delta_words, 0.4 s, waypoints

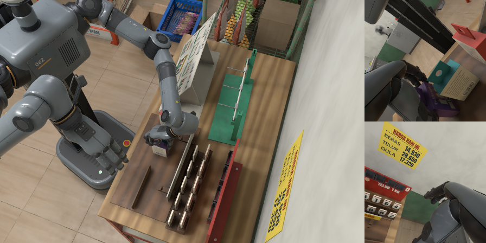R -219 800 346, 0 100 0, 79 0 -61, 96, tips 17 -13 122, 29 106 123, 6 107 125, -18 107 121. L -115 1227 556, -10 97 -24, 93 0 -36, 59, tips 17 -10 124, 27 -86 125, 6 -85 124, -13 -40 62. Camera 1323, -2 88 47, 100 2 0

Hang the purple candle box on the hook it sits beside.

R right 0 L right 5 up 36 near 6 tipaway 1 ccw 3 close 15t501487499i500506500m500508499r500499496
